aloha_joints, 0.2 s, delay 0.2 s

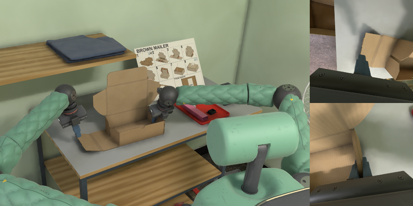R joints 101 36 -102 100 -108 67 -119, 894 -91 37, 48 7 -87, 14 -99 0, 9. L joints 92 52 -84 94 99 -87 51, 839 295 68, 3 -21 -98, 13 -97 21, 0. Torso joints 453. Base. Camera -506 530 972, 80 -35 -48, -38 -93 5
[1.600, 0.908, -1.468, 1.648, 1.725, -1.523, 0.883, 0.00, 1.755, 0.626, -1.772, 1.743, -1.890, 1.178, -2.068, 0.08, 0.453, 0.000, 0.000, 0.000]

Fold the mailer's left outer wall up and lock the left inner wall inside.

[1.521, 0.963, -1.462, 1.654, 1.766, -1.395, 0.808, 0.00, 1.753, 0.627, -1.771, 1.743, -1.890, 1.175, -2.070, 0.06, 0.454, 0.000, 0.000, -0.001]
